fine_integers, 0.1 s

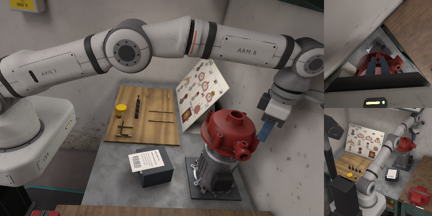R 798 -9 292, 0 0 -100, -52 -85 0, 13. Base. Camera 507 -429 637, 1 82 -58, 99 7 11
79816,-859,29163,30221,-8542,23,1333,0,0,0

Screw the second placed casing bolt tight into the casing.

79864,-542,29126,31404,-566,22,1333,3,2,0
